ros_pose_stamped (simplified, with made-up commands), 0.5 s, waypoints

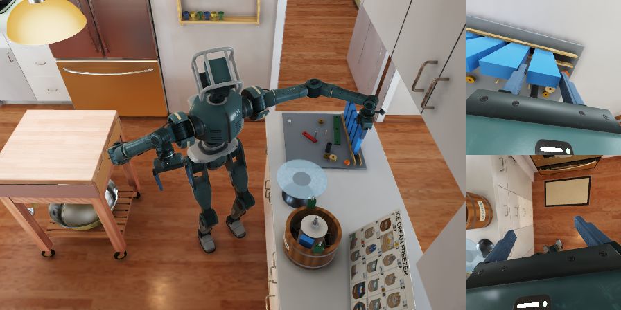R 390 -380 372, 42 0 -91, -32 -94 -15, 110. L 398 681 163, 0 0 -100, 85 -52 0, 61. Base. Camera 1291 -624 1507, -59 34 -73, 49 87 0
right_pose: {position: {x: 0.3898, y: -0.3803, z: 0.3719}, orientation: {x: -0.961, y: 0.174, z: -0.213, w: 0.039}}
right_gripper: {position: 0.1100}
left_pose: {position: {x: 0.3977, y: 0.6807, z: 0.1626}, orientation: {x: 0.873, y: 0.488, z: 0.001, w: 0.000}}
left_gripper: {position: 0.0606}
base: {forward: 0.0000, left: 0.0000, turn_left: 0.000}

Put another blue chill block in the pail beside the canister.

left_pose: {position: {x: 0.3978, y: 0.6807, z: 0.1630}, orientation: {x: 0.873, y: 0.489, z: -0.003, w: -0.002}}
left_gripper: {position: 0.0467}
base: {forward: 0.0001, left: 0.0000, turn_left: 0.000}
